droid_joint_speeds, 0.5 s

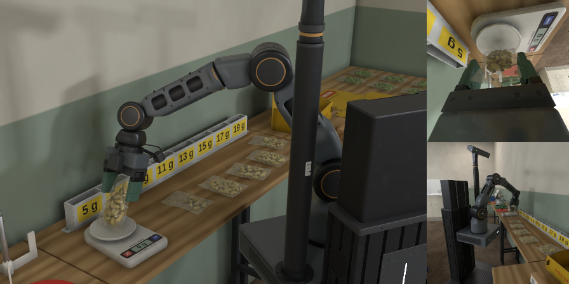R joints -65 25 93 23 52 109, 226 492 115, -20 30 -93, -84 -55 0, 68. Torso joints 386. Base. Camera -973 732 758, 85 -34 -39, -37 -93 0

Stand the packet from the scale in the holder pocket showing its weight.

[-0.23, 0.21, -0.55, -0.70, 0.64, 0.40, 0.28, 0.000, 0.000, 0.000, 0.000]
